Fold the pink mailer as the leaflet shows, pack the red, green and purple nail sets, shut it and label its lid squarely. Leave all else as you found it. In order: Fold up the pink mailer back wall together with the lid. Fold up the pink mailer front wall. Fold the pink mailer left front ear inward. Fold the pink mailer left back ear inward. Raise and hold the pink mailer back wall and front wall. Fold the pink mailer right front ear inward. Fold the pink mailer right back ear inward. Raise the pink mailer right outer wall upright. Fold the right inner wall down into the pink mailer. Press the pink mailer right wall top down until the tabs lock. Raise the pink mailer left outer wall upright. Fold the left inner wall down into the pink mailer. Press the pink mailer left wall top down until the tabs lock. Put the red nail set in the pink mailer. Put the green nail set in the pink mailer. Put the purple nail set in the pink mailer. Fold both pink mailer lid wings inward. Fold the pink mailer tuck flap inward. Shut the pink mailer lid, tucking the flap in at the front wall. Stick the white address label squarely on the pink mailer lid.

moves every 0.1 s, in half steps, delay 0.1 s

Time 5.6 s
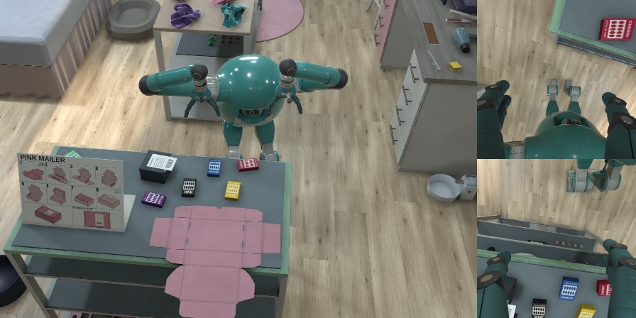C547 R461869664500600500599500513126t500425646i512574647m488574647e400846688 L552855654500600500401500488126t500575645i512426647m488426647e612831682

hold
R500496500 L500496500
R500486502e500488500 L500486502e498488502
R500474502e500476502 L500474502e498474506
R500464502e500464504 L500462502498500500500e498464508
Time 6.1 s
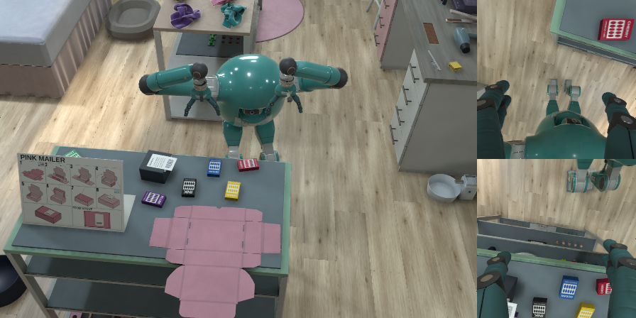C547 R461866664500600500599500513126t500425646i512574647m488574647e400845688 L552852655500600500401500488126t500575645i512426647m488426647e612830682

R500456502498500500500e502458504 L500454502e494458508
R500448500e504454504 L500448502e492454508
R500452500e504454504 L500452500e492456508
R500456500e502456506 L500456498e494456508
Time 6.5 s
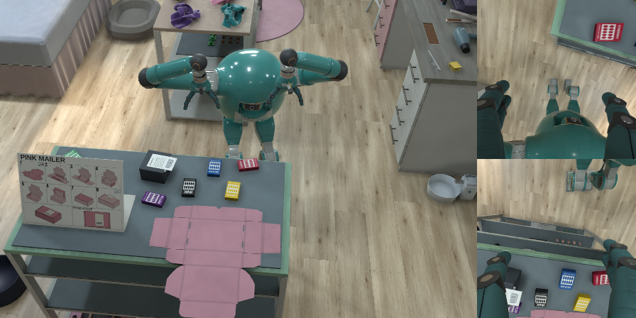C547 R461856665500600499599500513126t500425646i512574647m488574647e400836688 L552842655500600500401500488126t500575645i512426647m488426647e611821684

R500460500e502458506 L500460500e496458506
R500458500e502458504 L498460500e496458506
R500456500e502458504 L498458500e496456508
R500458500e500458506 L500458500e496458508
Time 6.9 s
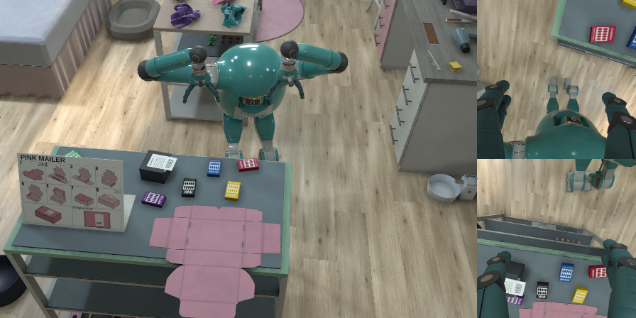C547 R461847665500600499599500513126t500425646i512574647m488574647e401827689 L552833655500600500401500488126t500575645i512426647m488426647e610812686

R500462500e500460504 L500460502e498460506
R500458500e500458504 L500458502e498458506
R500454500e500454506 L500454500e496454508
R500456500e500456506 L500456500e496456508
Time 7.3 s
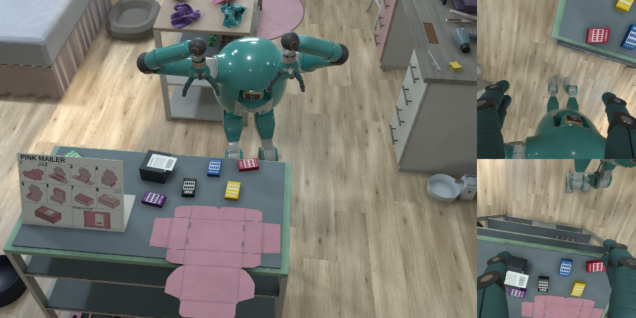C547 R461837665500600499599500513126t500425646i512574647m488574647e401817690 L552823655500600500401500488126t500575645i512426647m488426647e609802687

R500458500e500458504 L500458500e496458508
R500458500e500458504 L500460498e496458506
R500464498e500462502 L500464498e498460506
R500474498e498464506 L500472498e500464506
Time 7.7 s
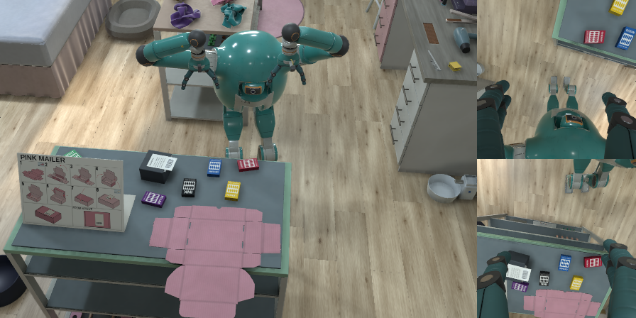C547 R461828665500600499599500513126t500425646i512574647m488574647e401808691 L552814655500600500401500488126t500575645i512426647m488426647e608793689

R500486498502500500500e498474504 L502486496e502478504
R500496496 L502500496502500500500
hold
R500500500
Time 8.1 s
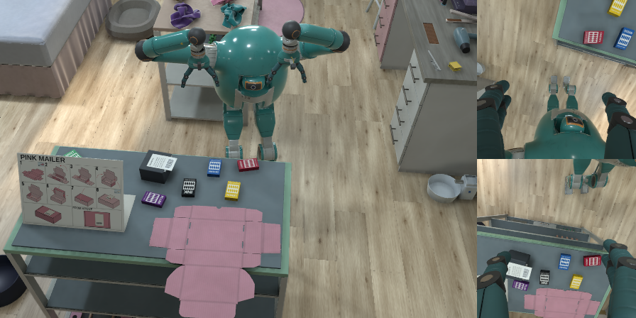C547 R461826664500600500599500513126t500425646i512574647m488574647e401802692 L552812654500600501401500488126t500575645i512426647m488426647e608788690

hold
hold
hold
B501501499
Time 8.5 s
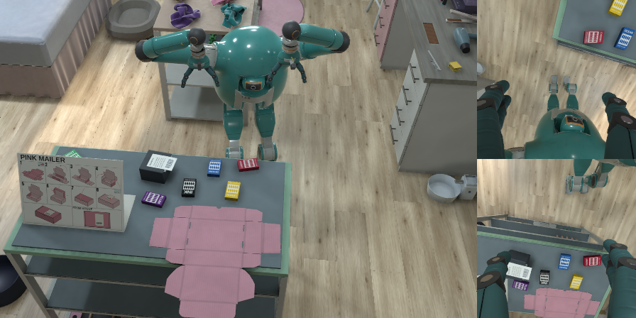C547 R461826664500600500599500513126t500425646i512574647m488574647e401803692 L552812654500600501401500488126t500575645i512426647m488426647e608788689

B502504498
B503507496
B503509494
B504512493
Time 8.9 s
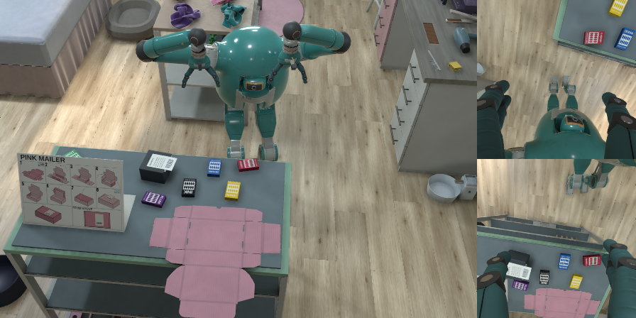C547 R462826664500600500599500512126t500425646i512574647m488574647e402803692 L553812653500600501401500489126t500575645i512426647m488426647e609788688

B506514491
B507516490
B508518488
B509521487
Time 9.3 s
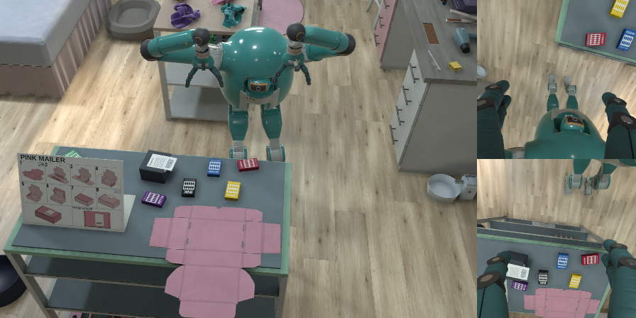C547 R466826664500600500600500509126t500425646i512574647m488574647e407803694 L557812651500600501400500491126t500575645i512426647m488426647e613788684

B510523486
B511525485
B512527483
B512529482
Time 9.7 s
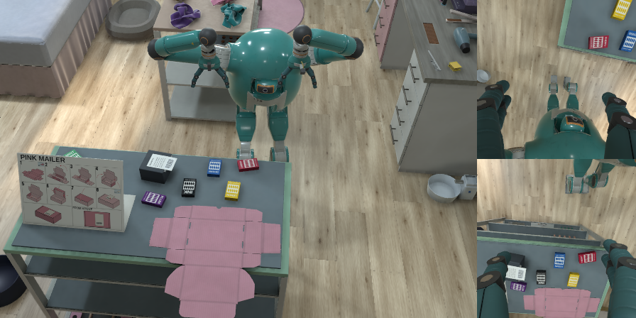C547 R473825663500600499600500505126t500425646i512574647m488574647e414803695 L563812646500600501400500496126t500575645i512426647m488426647e620788677

B513531481
B514532480
B515534478
B515535478
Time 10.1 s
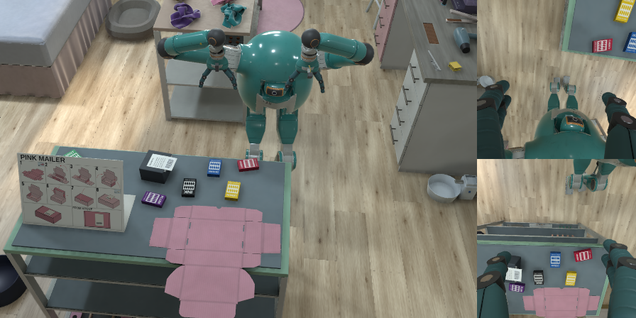C547 R481825662500600499600500499126t500425646i512574647m488574647e425803697 L570811639500600500400500502126t500575645i512426647m488426647e629788667

B516536478
B516537477
B517538476
B517538476
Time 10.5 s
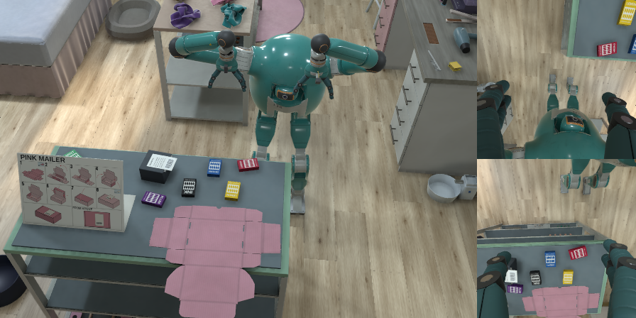C547 R491825659500600499600500492126t500425646i512574647m488574647e437803699 L578812631501600501400500509126t500575645i512426647m488426647e639788655

B517539475
B517539475
B518540475
B518539475
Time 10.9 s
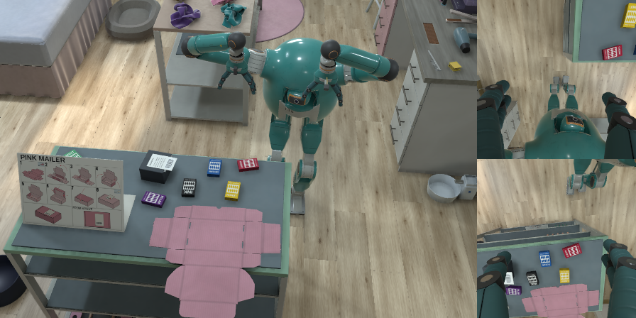C547 R502825656500600499599500484126t500425646i512574647m488574647e450803700 L586812621501600500401500516126t500575645i512426647m488426647e649788641

B517540475
B517539476
B517539476
B517538476
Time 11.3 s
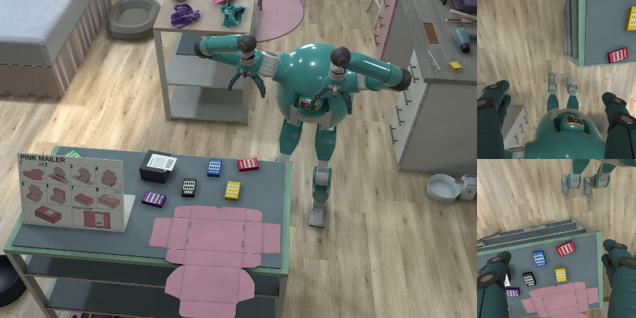C547 R512825652500600499597500477126t500425646i512574647m488574647e464803699 L594811611501600500403500523126t500575645i512426647m488426647e658788625

B517538476
B516536477
B515535478
B515534478
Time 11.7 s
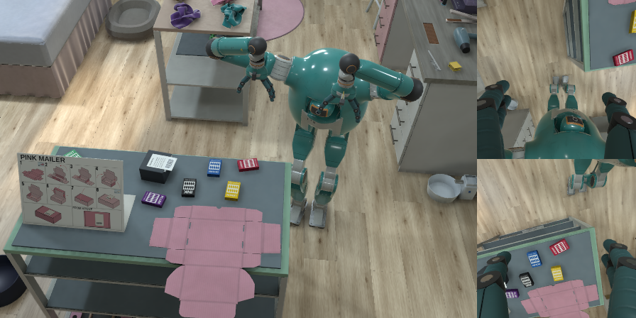C547 R521825647500600500595500470126t500425646i512574647m488574647e477803698 L600812600501600500405500530126t500575645i512426647m488426647e665788610

B514533479
B513531481
B513530482
B512528482
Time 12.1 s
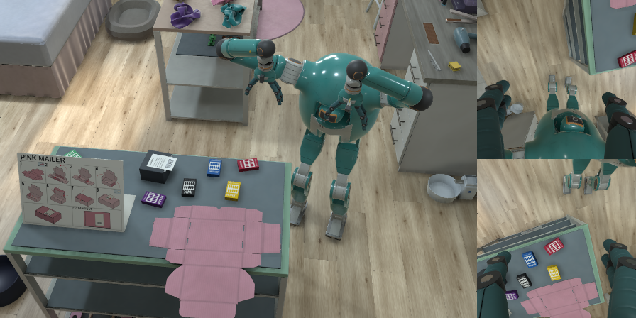C547 R529825643500600500593500464126t500425646i512574647m488574647e488803696 L605812591501600500407500536126t500575645i512426647m488426647e670788597

B511526483
B510524485
B510522487
B509520488
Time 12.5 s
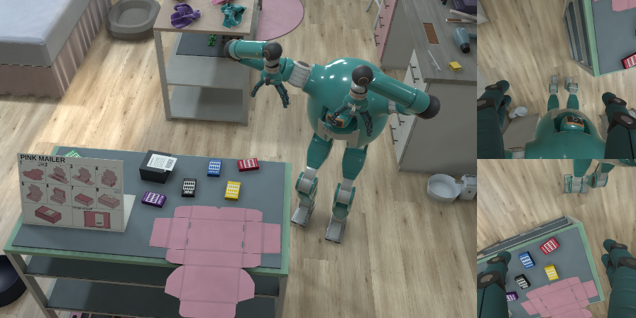C547 R535825639500600500592500460126t500425646i512574647m488574647e497803694 L608812584501600500409500541126t500575645i512426647m488426647e674788586

B507517489
R500500500 B506515491
B505513492
B504510493
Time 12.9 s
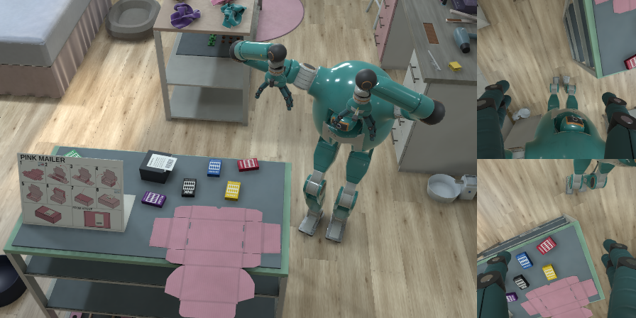C547 R539825636500600500590500457126t500425646i512574647m488574647e503803692 L610812579501600500410500544126t500575645i512426647m488426647e676788578

B503507495
B503505497
hold
B502502498
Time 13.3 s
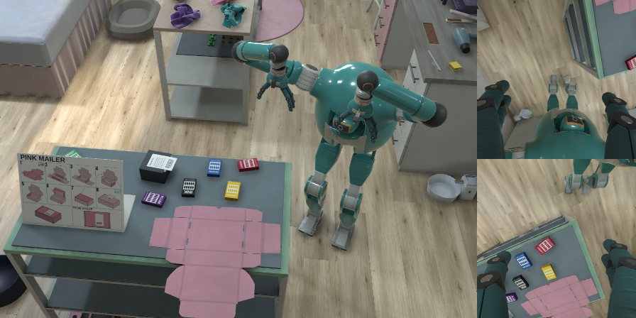C547 R540825635500600500590500456126t500425646i512574647m488574647e506803691 L611812576501600500411500545126t500575645i512426647m488426647e677788575

B504506496
B509512491
B514518486
L502502493 B519523482
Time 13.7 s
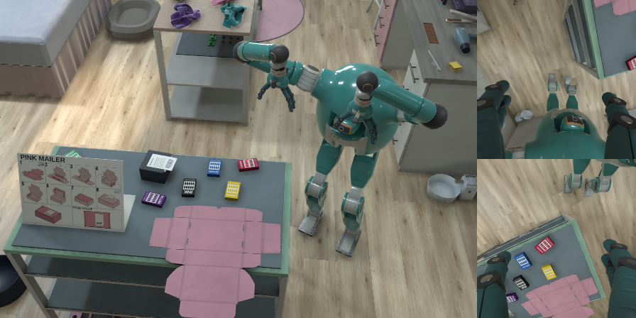C547 R541825634500600499589500454126t500425646i512574647m488574647e508803690 L610811574501600500411501546126t500575645i512426647m488426647e677788571

B522527479
B525530477
B527532475
B529534473
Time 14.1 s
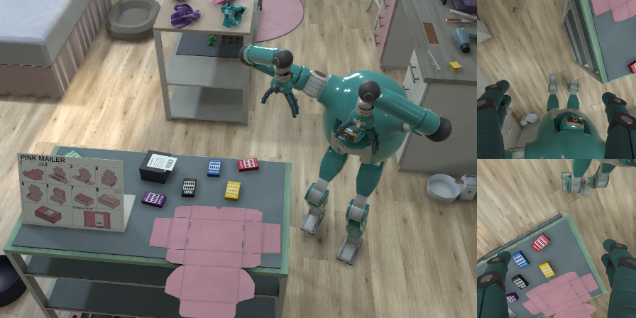C547 R545825626500600499586500448126t500425646i512574647m488574647e514803685 L610811561501600500415501552126t500575645i512426647m488426647e676788556

B529535472
B529534472
B528533473
B526531475
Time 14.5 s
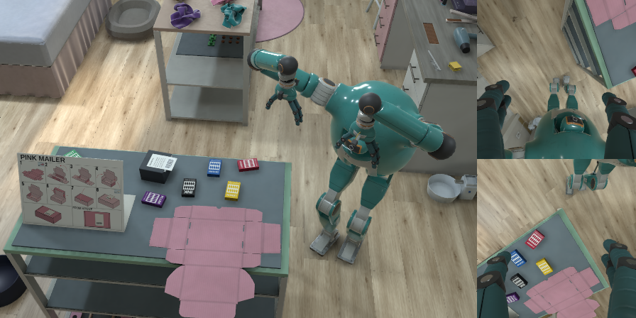C547 R548825615500600500581500441126t500425646i512574647m488574647e522803677 L607812545501600500419500559126t500575645i512426647m488426647e672788535

B523528478
B520524481
B516519485
B512514489
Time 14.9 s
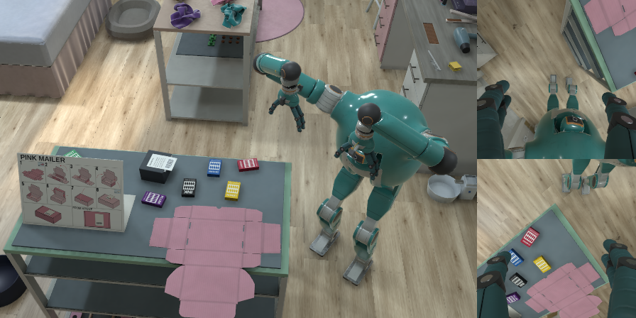C547 R550825607500600500577500436126t500425646i512574647m488574647e529803671 L605812534501600500423500564126t500575645i512426647m488426647e669788518

B507509493
B504504496
B510503493
B524507485
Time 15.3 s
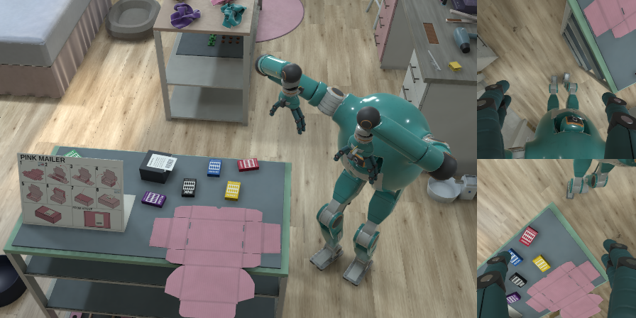C547 R550825605499600500576500435126t500425646i512574647m488574647e531803668 L603811531501600500425500566126t500575645i512426647m488426647e667788513

B538511476
B549514469
B551515468
B547514470
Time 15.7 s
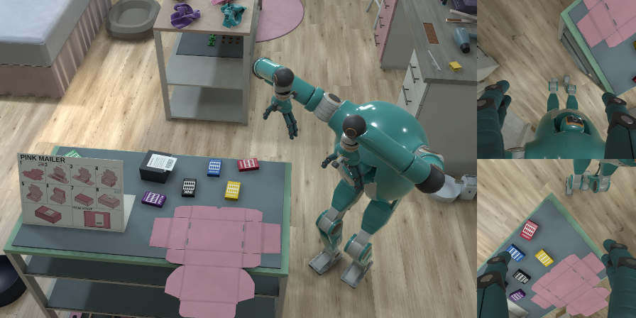C547 R541826597499600500570500429126t500425646i512574647m488574647e527803663 L588812519501600500430500571126t500575645i512426647m488426647e653788499

B537510476
B522506485
hold
hold
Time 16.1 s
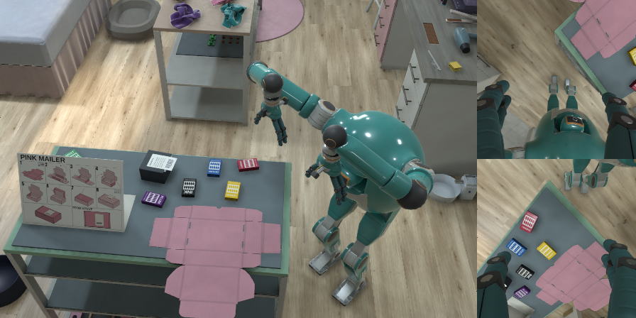C547 R532826591500600500566500425126t500425646i512574647m488574647e523803657 L574812510501600500434500576126t500575645i512426647m488426647e636788484

hold
hold
hold
hold
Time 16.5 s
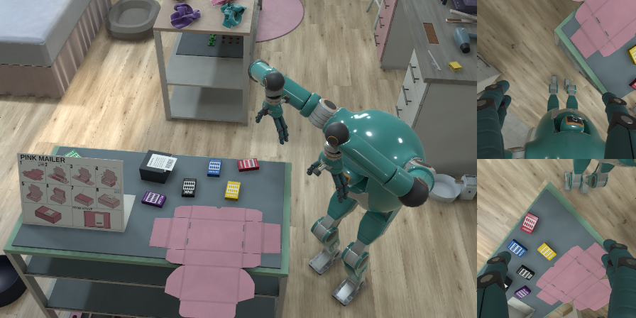C547 R533825592500600500566500425126t500425646i512574647m488574647e523803657 L576811511501600500434500575126t500575645i512426647m488426647e636788484

hold
hold
hold
hold
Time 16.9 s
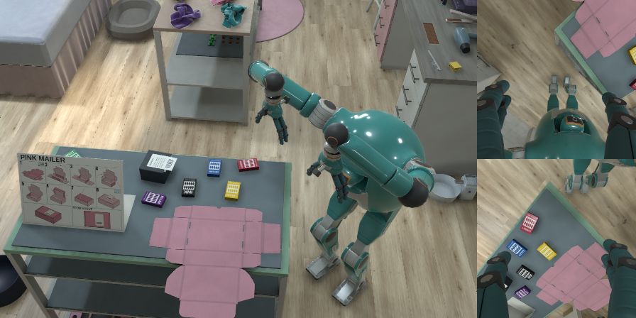C547 R533825592500600500566500425126t500425646i512574647m488574647e523803657 L576811511501600500434500575126t500575645i512426647m488426647e636788484

E504499
E520496
E538492
E544491
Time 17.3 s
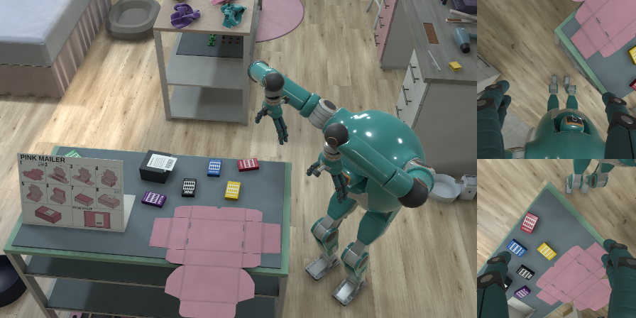C547 R533825592500600500566500425126t500425646i512574647m488574647e523803657 L576811511501600500434500575126t500575645i512426647m488426647e636788484

E532493
hold
hold
hold
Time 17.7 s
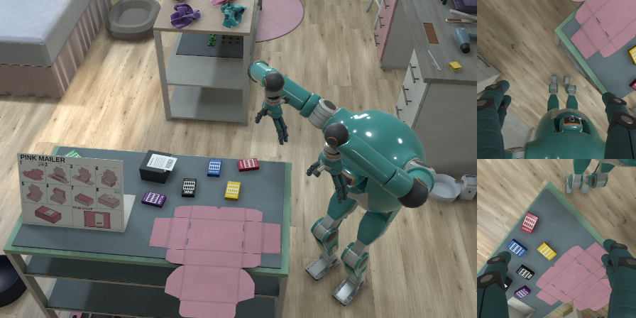C547 R533825592500600500566500425126t500425646i512574647m488574647e523803657 L576812511501600500434500575126t500575645i512426647m488426647e636788484

hold
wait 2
R482502479495502506500t500505500i500495500m500495500 L499494544531508501500t500495500i500505500m500505500e507498498
R463504457489506512500t500512500i500488500m500488500 L497484588561516503500t500488500i500512500m500512500e504510490
R455506448488508514500 L497470601574514506500t500488500i500512500m500512500e497524482
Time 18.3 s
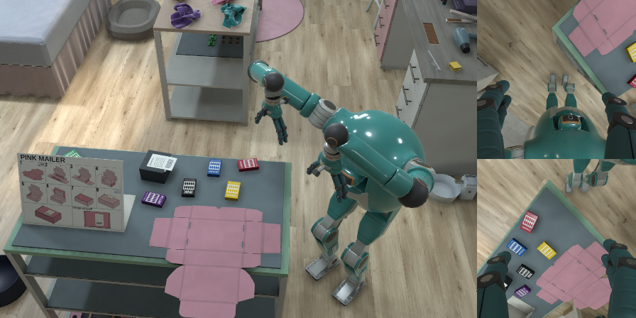C547 R532826590498600498566500425126t500426646i512573647m488573647e523803656 L576811515501600509436494577126t500574646i512427647m488427647e637788484

R455508448487508512500t500510499i500490499m500490499 L496458595575510505500t500490500i500511500m500511500
R455508448485508514500t500507500i500489500m500489500 L495442588578506505500t500493500i500511500m500511500
R457506449485506514500t500506500i500489500m500489500 L491428580578500505500t500495500i500511500m500511500
R457506449487506515500t500506500i500488500m500488500 L486418565580492503500t500495500i500511500m500511500
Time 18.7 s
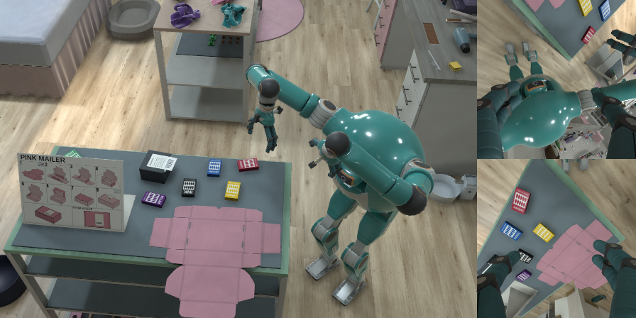C547 R522827579488599489561499421101t500440646i512558647m488558647e521803652 L575802537499580559443451566101t500560646i512442647m488442647e635794480

R455506448487508515500t500506500i500489500m500489500 L480410547578488502500t500494500i500511500m500511500
R455506448485508514500t500507500i500488500m500488500 L470406525577484501500t500492500i500511500m500511500
R457506449485506514500t500508500i500488500m500488500 L462406507574480498500t500492500i500511500m500511500
R457506449487506515500t500509500i500489500m500489500e496500480 L454410486573476495500t500491500i500512500m500512500
